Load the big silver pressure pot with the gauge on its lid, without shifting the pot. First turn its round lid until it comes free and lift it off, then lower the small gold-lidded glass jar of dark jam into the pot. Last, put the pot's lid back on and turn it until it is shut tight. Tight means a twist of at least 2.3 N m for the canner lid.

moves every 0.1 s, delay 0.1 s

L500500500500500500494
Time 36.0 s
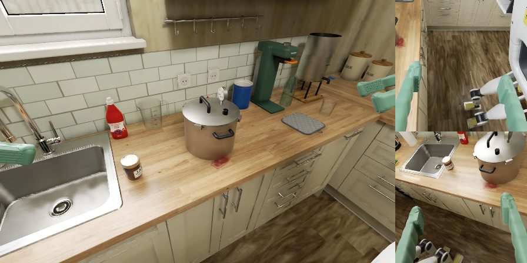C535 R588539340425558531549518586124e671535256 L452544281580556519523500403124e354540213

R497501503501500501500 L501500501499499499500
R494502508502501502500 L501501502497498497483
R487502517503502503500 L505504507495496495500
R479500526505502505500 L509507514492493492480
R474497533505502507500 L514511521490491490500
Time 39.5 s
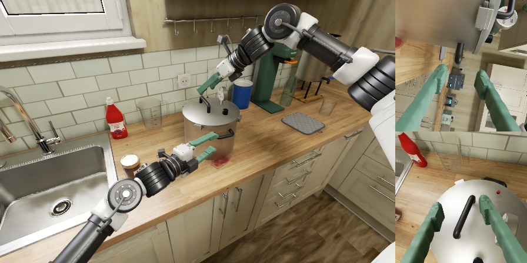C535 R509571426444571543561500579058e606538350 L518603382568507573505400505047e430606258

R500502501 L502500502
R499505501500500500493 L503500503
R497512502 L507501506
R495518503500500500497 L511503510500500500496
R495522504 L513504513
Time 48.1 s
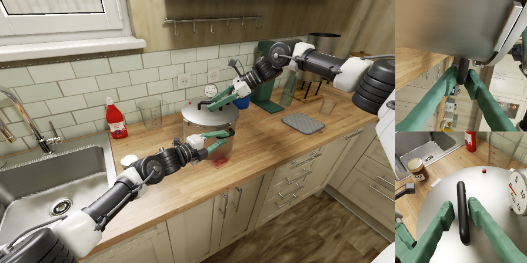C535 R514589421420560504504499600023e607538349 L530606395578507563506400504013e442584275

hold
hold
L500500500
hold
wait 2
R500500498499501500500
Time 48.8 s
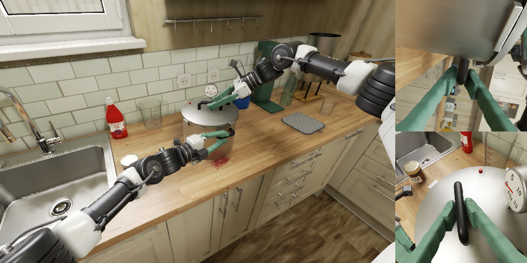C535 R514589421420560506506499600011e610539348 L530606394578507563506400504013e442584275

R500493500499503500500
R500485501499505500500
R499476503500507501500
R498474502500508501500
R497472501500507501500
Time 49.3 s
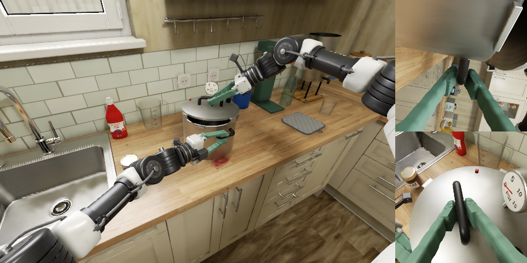C535 R514583422421561512516500599011e612538347 L530606394578507563506400504013e442584275

R497477500501505501500
R498485500502503501500
R500493500
hold
R500498500500500500500
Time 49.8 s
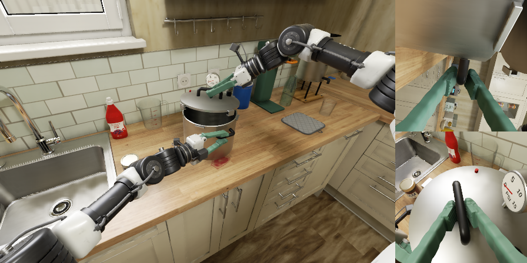C535 R513575423422560518523500597010e615536346 L530606394578507563506400504013e442584275

hold
hold
R504497500501502500500
R509495502501505501500
R524495507501509501500
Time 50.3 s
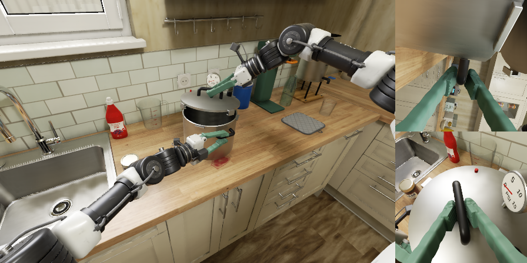C535 R514575423423560520525501597010e616536345 L530606394578507563506400504013e442584275

R539497512501513501500
R549498515500515502500
R552498515500514502500
R552499516500514502500
R551500516500515501500 L499500500
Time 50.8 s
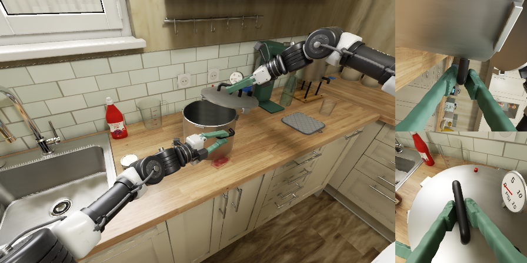C535 R537574431428558538548502588010e629539338 L530606394578507563506400504013e442584275

R551503516501515500500
R550507516501515500500
R549514515501515500500
R546520515501514500500
R541528512500512499500
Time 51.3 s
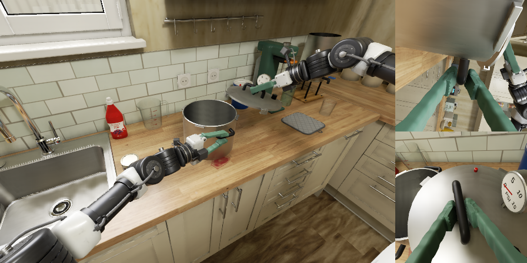C535 R564580440441558557571503570010e640541329 L530606394578507563506400504013e442584275

R537534510500511498500
R531539509501509498500
R526544506501507498500
R520547504500506498500e501507499
R515548503500505498500e498508502
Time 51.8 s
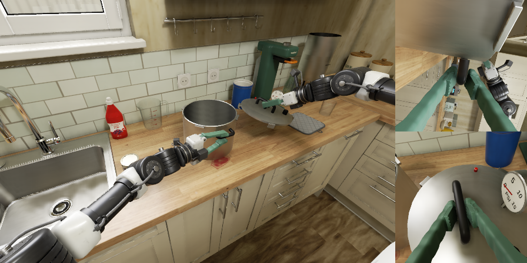C535 R581602446454559566582501557010e644546325 L530606394578507563506400504013e442584275

R510547502501504498500e496511505
R506547499500503499500
R503537499
R501526499501501499500
R499518499
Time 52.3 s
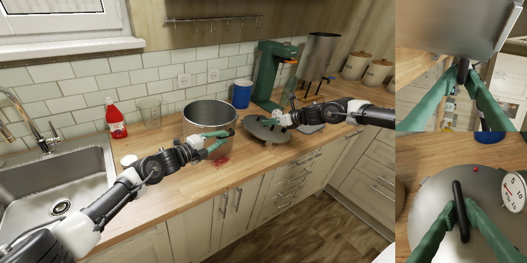C535 R586626447458559568585501552010e642552326 L530606394578507563506400504013e441584275

R500517498
R501513499
R500510498
hold
R501504499
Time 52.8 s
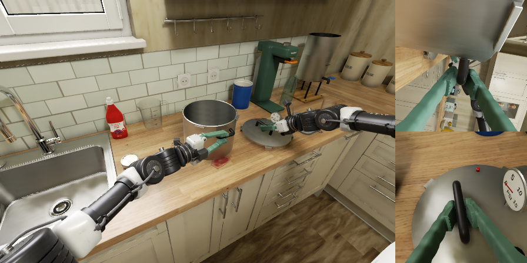C535 R586632448461561569585496552010e640554328 L530606395578507563506400504013e442584275

L500500500
hold
R501499500501500500500
hold
hold
R500498499
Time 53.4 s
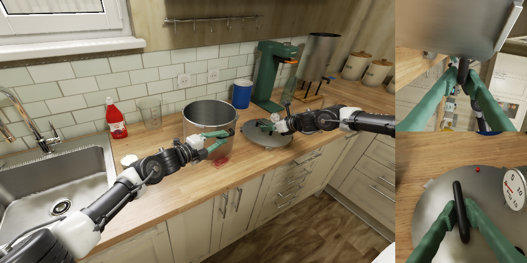C535 R586633448462561569586495551010e640554328 L530606394578507563506400504013e442584275

hold
R500498499501500500500
hold
R500498500
hold
R500500501500500500530
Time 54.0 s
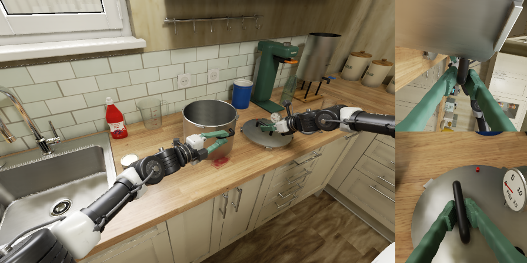C535 R586633447462561569585495552010e640554328 L530606394578507563506400504013e442584275

hold
R500499500
hold
hold
hold
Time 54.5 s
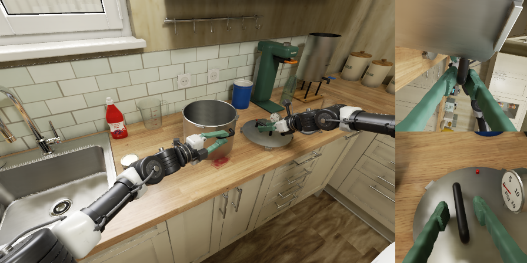C535 R586632448462561569585495552040e640554328 L530606395578507563506400504013e442584275

hold
hold
R501497498
R501492496
R502481494
R501471492
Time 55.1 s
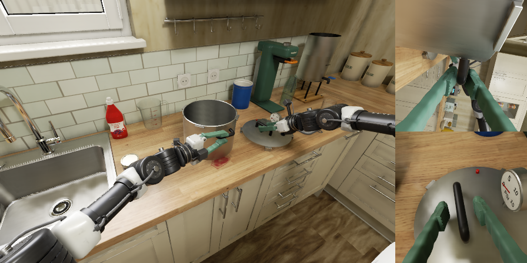C535 R586631447462561569585495552040e641554327 L530606394578507563506400504013e442584275

R492464488498498499500
R479461485496495498500
R470462483495494497500
R464464481495494497500
R460467480495494497500
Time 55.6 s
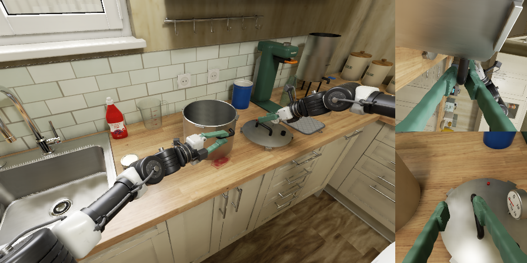C535 R579612440460565565582494556040e645547324 L530606395578507563506400504013e442584275

R459471479496494497500
R457474478496494497500
R455477478495495497509e483490517
R453480478495495497500
R452484477496494497515
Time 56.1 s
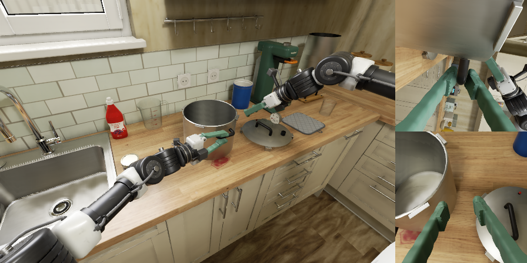C535 R557597427458571556576494565040e640543330 L530606395578507563506400504013e442584275

R452488477496494497500
R451490478496495497507
R450493477496495496500
R450496477496495496507e465490522
R450499478496495497500e464490520
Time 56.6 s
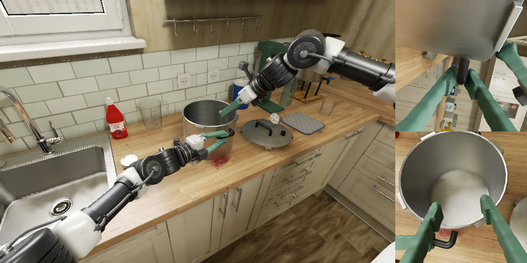C535 R530590414457578546569494573062e625540341 L530607395578507563506400504013e442584275

R450502478496495497508e461491519
R450505478497496497500
R450508478497496496507
R451510478497496496500e455492514
R451511479497496497507e455488511
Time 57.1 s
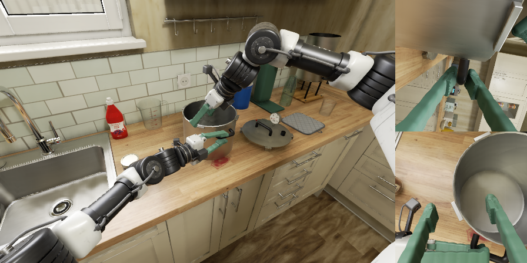C535 R503592401459583538562495578083e602536351 L530607395578507563506400504013e442584275

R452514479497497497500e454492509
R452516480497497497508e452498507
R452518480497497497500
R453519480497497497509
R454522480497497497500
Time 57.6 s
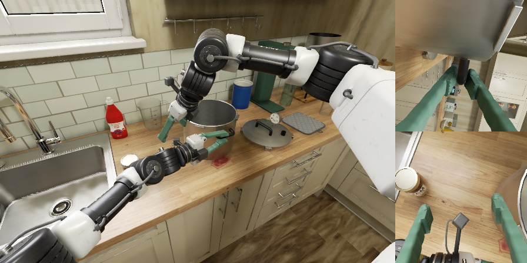C535 R476599389463588531557495582097e576532354 L530606394578507563506400504013e442584275

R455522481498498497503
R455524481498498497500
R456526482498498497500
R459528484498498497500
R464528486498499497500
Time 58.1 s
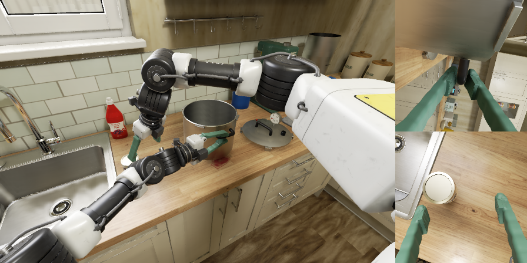C535 R452612378468591524553496585108e548537351 L530606394578507563506400504013e442584275

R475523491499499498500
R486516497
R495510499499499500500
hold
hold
